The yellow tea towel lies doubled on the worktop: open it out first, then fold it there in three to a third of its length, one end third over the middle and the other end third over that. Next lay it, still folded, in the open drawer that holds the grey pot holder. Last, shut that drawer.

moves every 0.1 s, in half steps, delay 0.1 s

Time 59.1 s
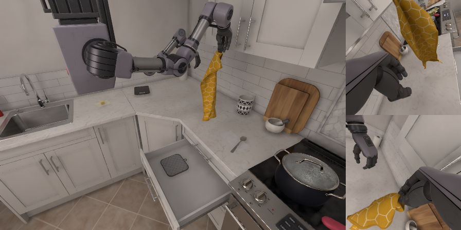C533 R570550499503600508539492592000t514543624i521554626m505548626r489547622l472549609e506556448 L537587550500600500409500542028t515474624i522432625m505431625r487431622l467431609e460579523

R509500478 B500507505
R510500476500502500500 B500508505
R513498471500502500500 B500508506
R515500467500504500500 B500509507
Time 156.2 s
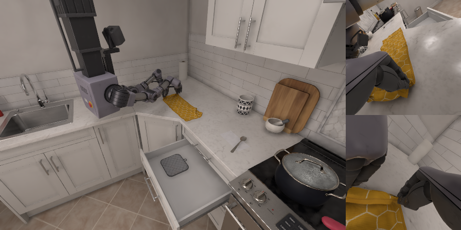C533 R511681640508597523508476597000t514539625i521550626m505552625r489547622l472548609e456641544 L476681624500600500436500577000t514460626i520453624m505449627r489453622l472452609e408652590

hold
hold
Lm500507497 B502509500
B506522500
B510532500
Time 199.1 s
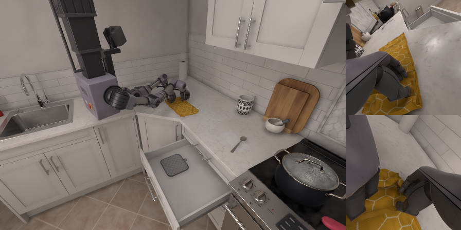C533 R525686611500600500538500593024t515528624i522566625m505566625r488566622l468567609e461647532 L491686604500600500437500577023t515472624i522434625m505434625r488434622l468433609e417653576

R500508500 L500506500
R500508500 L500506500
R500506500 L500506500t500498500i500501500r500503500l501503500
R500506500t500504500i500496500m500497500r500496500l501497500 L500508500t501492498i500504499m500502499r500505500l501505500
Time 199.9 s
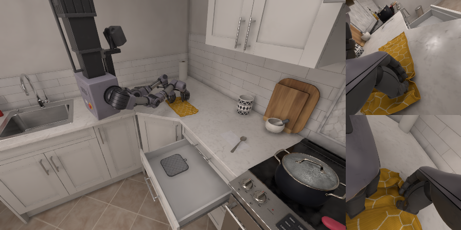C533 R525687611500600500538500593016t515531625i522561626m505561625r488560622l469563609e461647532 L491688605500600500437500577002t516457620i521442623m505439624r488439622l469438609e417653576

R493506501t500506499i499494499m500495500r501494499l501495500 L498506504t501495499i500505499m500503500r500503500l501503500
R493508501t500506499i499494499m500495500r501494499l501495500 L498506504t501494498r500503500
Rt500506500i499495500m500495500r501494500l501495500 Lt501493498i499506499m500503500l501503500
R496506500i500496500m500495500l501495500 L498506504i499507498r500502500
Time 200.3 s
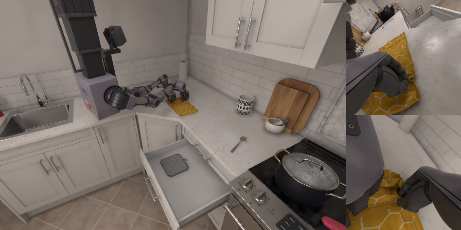C533 R524687612501600500538499593002t514537624i521553625m505554625r489551622l470556609e460647532 L492688605500600500437500577000t516456620i521442624m505442624r488443622l470442609e417652577

Rt501505500i500495499m500495500r500496500l501495500 Lt501492497i499508498m500502499r500502500l500502500
Rt501508500i500495499m500495500l501495500 Lm500502499r500502500l500502500
Rt501504499i500496499l501496500 Lt501491497r500502500
Rt502513496i499494498m500496498 Lm500502500
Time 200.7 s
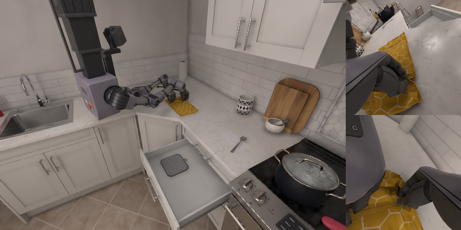C533 R524687612501600500538499593000t514538626i521552626m505551627r489547622l471551609e460647532 L492688606500600500437500577000t516456621i521442624m505444623r489445622l470444609e417652577

R496510498t503522492i499489495m500493496 Li499509497m500502500l500501500
Rt503528490i499487495m500492496l500499500 Lt501491496r500501500l500501500
Lt501490496m500503499l500501500
Lr500501500
R498504495499500502500 L497502496i499510497l500501500
R500498491 L500494491
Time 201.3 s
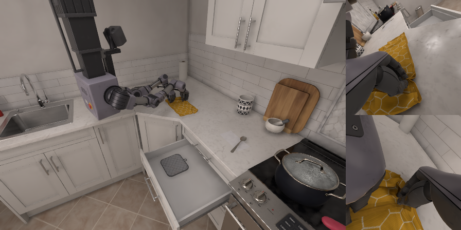C533 R524687612501600500538499593000t514538626i521551626m505551626r489547622l472548609e460647532 L492688606500600500437500577000t515456621i521442625m505445624r489447622l470445609e417652577

R505488485 L505484487r500501500
R509476482 L509474482t502489496m500503499l500501500
R510472485 L510472485
R505480489499500502500 L506478488i499510497
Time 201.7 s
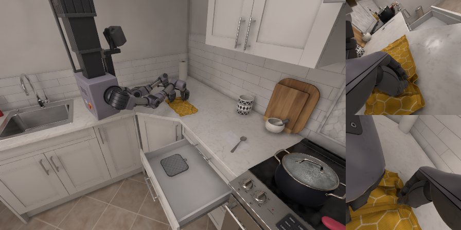C533 R525684609500600500538500593000t514538626i521551626m505551627r489547622l472548609e461648531 L493684603500600500437500577000t515456622i521443625m505445624r489447622l471446610e418651576

R504490493 L502488492i499511496r500501500
Lt502488495m500504499l500501500
hold
hold
Li499511496r500501500
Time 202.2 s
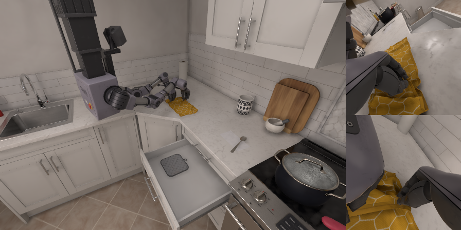C533 R526682608499600500538501593000t514538626i521551626m505551627r489547622l472548609e462648531 L493682601500600500437500577000t516456622i521443625m505446625r489448622l471448609e419650575

L500500500499500502500
R502494496 L504494493496502503500
R506486492 L507486486493502501500
R510478489501500498500 L509478478488504501500
R512474486 L512474472486506502500
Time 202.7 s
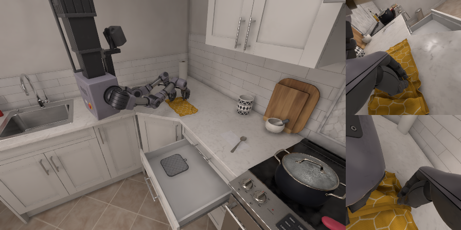C533 R526680607499600500538501593000t514538626i521551626m505551627r489547622l472548609e462648531 L494680600499600497437501578000t516456622i521443625m505446625r489449622l471448609e420649575

R512472486 L513472471483506503500
R514474487 L513476471484506501500
R509480491 L509482478488504501500
R505486494 L505488485493504501500
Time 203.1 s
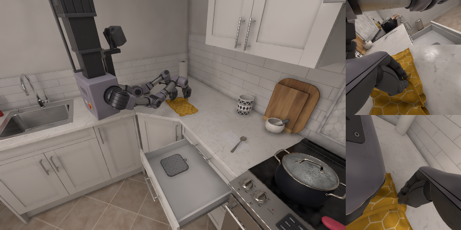C533 R529675604500600500538500593000t513540625i521551626m505548625r489547622l472548609e464647530 L496675594497599487441509580000t516456622i521443625m505446625r489449622l471448609e422645576

R502494496 L503494495
L501498498497500501500
hold
hold
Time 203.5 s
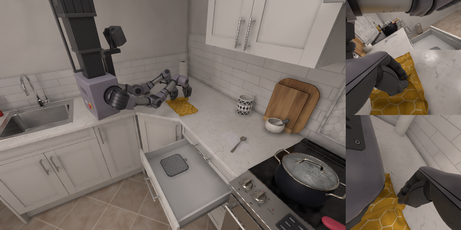C533 R530673604500600500538500593000t513540625i521551626m505548625r489547622l472548609e464647530 L497673592496599483442512580000t516456622i521443625m505446625r489449622l471448609e422643577

R502512496 L503510495496496495500
R504522493 L505520485491494491500
R505534491 L506532479488494489500
R505538491 L510536476488496489500
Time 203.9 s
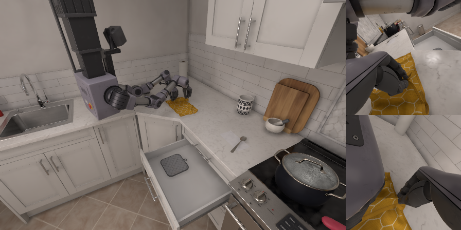C533 R530675603500600500538500593000t513540625i521551626m505548625r489547622l472548609e464648529 L498675590500598480440516579000t516456622i521443625m505446625r489449622l471448609e421646576

R505538494501502498500 L510536480492506494500
R504534493 L509534482497514496500
R502524496 L508522488499514497500
R502516496 L505514491500510500500
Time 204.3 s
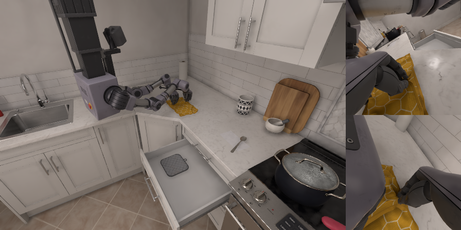C533 R531684601501600500538500592000t513540625i521551626m505548625r489547622l472548609e464652527 L500683585504597474445524580000t516456622i521443625m505446625r489449622l471448609e421646576

Rt503515494i499494497m500501499r500505501l499505500 L500506496500506500500t501495498i500506498m500499500r500495500l499496500
Rt502497498i501509501m500511501r499511501l496517502 Lt500509501i500496499m500491500r499489500l498490500
Rt502484500i502516500m500516501r498519500l495522501 Lt499518502i501489500m500486501r499485500l497486500
Rt502482500i502517500m500517500r499513500l497514500 Lt500520503i501487501m500488501r499491499l498491500
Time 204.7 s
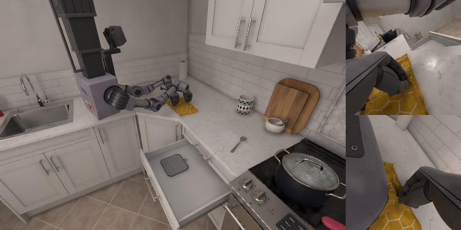C533 R531685601501600500538500592000t513541624i521553626m505551625r489552622l470555610e463653527 L500684584503596474448524582000t515457622i521443625m505443624r488444622l470443609e422645576

Rt500487500i501511499m500512500r499508499l499505499 Lt500512502i501492501r499491500l498493500
Rm500506500r499506500l500502499 Lt500504500l499495500
Rt500499500i500501500 Lm500499500
Lr500499500
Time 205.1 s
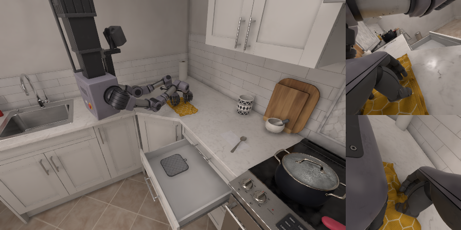C533 R531685601501600500538500592030t515524624i522570625m505569625r487567622l467569610e463653527 L500684584503596474448524582029t515475625i522431626m505431625r487431622l467431610e422645576

hold
R500498500 L500498500
R500484500 L500486500499500497500
R499470502 L499470502499498493500
R497458505 L495460504498494490500
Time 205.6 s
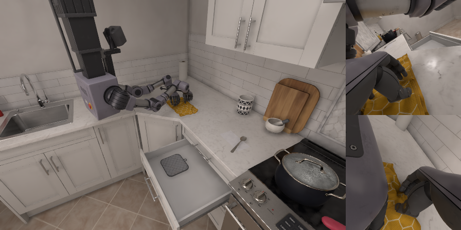C533 R531684601501600500538500592031t515524625i523570626m505569625r487570622l467570610e464652527 L500683584504596474448524582029t515475624i522431626m505431625r487430622l467430610e422645576

R495458511t500502500i500498500m500499500r500499500l500499500 L487458509497490492500t500499501i500501500m500501500r500501500l500501500
R487466520 L474468516500484500500t500497500i500503500
R481476529t500502500i500498500m500498500r500498500l500498500 L465478525504476509500t500499500i500502500m500502500r500501500l500501500
R477484533 L457486527505472512500r500501500l500501500
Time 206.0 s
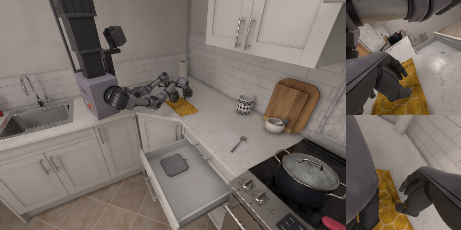C533 R530676603501600500538499592028t515525625i522568626m505569625r487569622l467570610e464649529 L498675586510596474444527578028t515474625i522432626m505431625r487431622l467430610e419652574

R478484534i500499500 L457488527505472512500r500502500l500502500
R484488528t500501500r500499500 L467490521504478511500t500499500
R488492519 L479492514503486508500t500499500
hold
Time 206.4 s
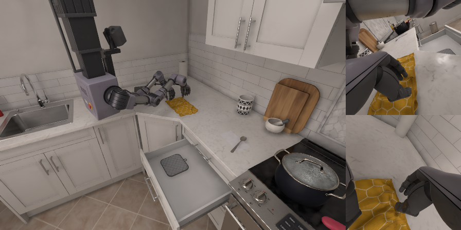C533 R525673610500600500538500592026t515526625i522567626m505567625r487568622l467568610e462644533 L489672592507598479428519566026t515474624i522433626m505433625r487433622l468432610e415659572

R497500501
R500500500 L500500500
hold
hold
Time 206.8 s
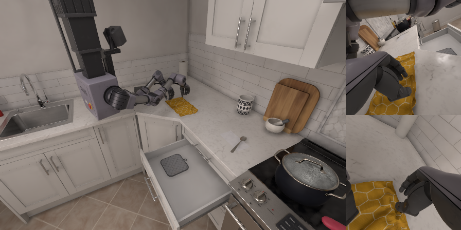C533 R525672611501600500538500592025t515527625i522567626m505567625r487567622l467568610e461644534 L488672593506598480426518565025t515473624i522433626m505433625r487433622l468432610e414659571

hold
B498493500
B495482500
B491468500
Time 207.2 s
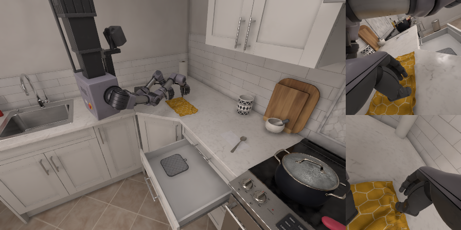C533 R525672610500600501538499592025t515527625i522567626m505567625r487567622l467568610e462644533 L488672592506598480426518565025t515473624i522433626m505433625r487433622l468432610e415659571

B488456500
B486447500
B484440500
B484438500
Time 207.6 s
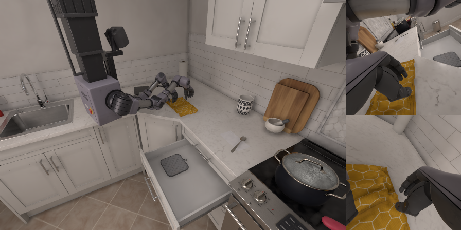C533 R534672592501600500538500592025t515527625i522567626m505567625r487567622l467568610e469644518 L497672574506598480426518565025t515473624i522433626m505433625r487433622l468432610e422659555

B484438500
B484441500
B485447500
B488455500
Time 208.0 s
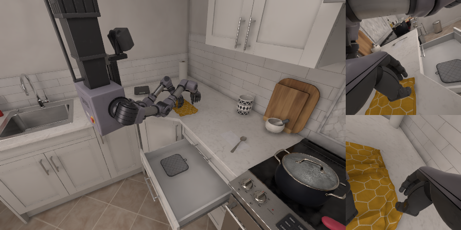C533 R546672568501600500538499592025t515527625i522567626m505567625r487567622l467568610e481644494 L509672550506598480426518565025t515473624i522433626m505433625r487433622l468432610e434659532

B491466500
B495479500
hold
hold
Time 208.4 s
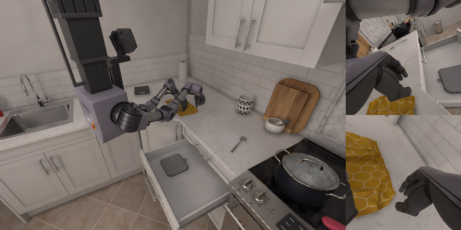C533 R552672556501600500538500592025t515527625i522567626m505567625r487567622l467568610e488644480 L516672538506598480426518565025t515473624i522433626m505433625r487433622l468432610e441659517

hold
hold
hold
hold
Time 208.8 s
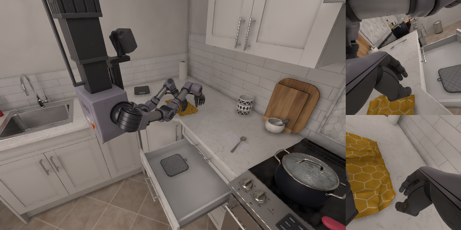C533 R552672557501600500538500592025t515527625i522567626m505567625r487567622l467568610e488644480 L515672539506598480426518565025t515473624i522433626m505433625r487433622l468432610e441659518

hold
R498508504m500499500l500499500 L502508505506506501500i500501500
R497518505t500501500i500499500r500499500l500498500 L503518513513514502500t500499500m500502500r500501500l500501500
R495528509m500499500 L505526521519520503500t500496499i500503499
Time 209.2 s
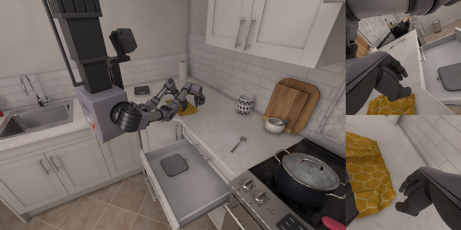C533 R552673557501600500538500592025t515527625i522567626m505567625r487567622l468568610e488644480 L515673540505598482428516567025t515473624i522434626m505433625r487433622l468432610e442659518

R496532512t500502500i500498500m500498500r500498500 L506530523521522504500t500499500i500501500r500501500l500501500
R496534512500498500500 L505532521522524505500t500499500i500502500r500501500l500501500
R497532510m500499500l500499500 L504532518521522504500t500495499i500503499m500502499
R497532505 L503534513t499500500i500501500m500501500
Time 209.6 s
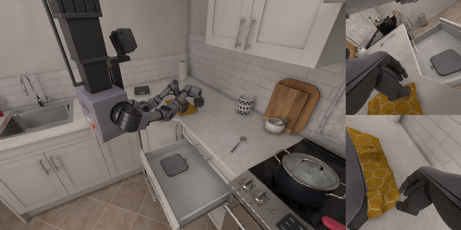C533 R551680559500600500538500593021t515529625i522565626m505565625r488565622l468567610e488644480 L516680545500600496439503579021t515471624i522436625m505435625r488435622l468434610e444654519

R498532504 L501532507504504500500t500501500i500499500
R500526500 L499526502
R500518500 L500516500i500499500
R500508500500500500500 L502508501
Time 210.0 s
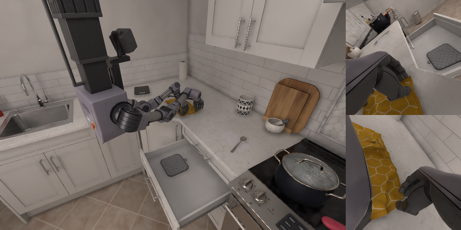C533 R551686560500600500538500593021t515529625i522565626m505565625r488565622l468566610e488645480 L516685546500600500442500582020t515471624i522436625m505436625r488435622l468434610e445654520

R500502500
hold
L500500500
R500500500
R497504501 L500504500
R493508501499500502500 L500508500
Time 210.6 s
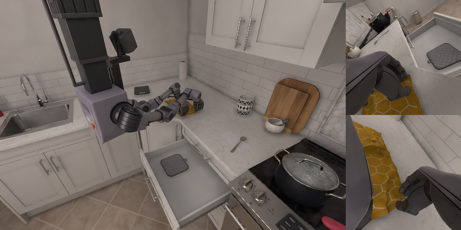C533 R551686560500600500538500593021t515529625i522565626m505565625r488565622l468566610e488645479 L517686546500600500442500582020t515471624i522436625m505436625r488435622l468434610e445654520

R493510501 L498510499502500501500
R497508501 L498508499
R500506500 L500508500
R498508499 Lm500499500
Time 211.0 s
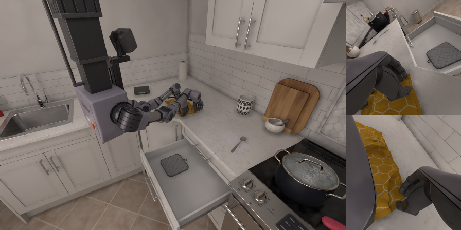C533 R550687560500600500538500593021t515529625i522565626m505564625r488565622l468566610e487645479 L517687546500600500442500582020t515471624i522436625m505436625r488435622l468434610e444654519

L498508499500500500500i500499501
Rt500502500i500497500m500499501r500497500l501497500 L498506499i500500501m500501501r500502500l501502500
R496508498t500505500i499494500m500496501r501494500l501494500 L497506501t500497501i500503501m500504501r500505500l501506500
R496508500t500506500m500495500l501494500 L496506503i500504500m500504500
R494508499t500505500i499494500m500495500r501494500l501494500 L495508504t500496500i499506500m500505500r500505500l501506500
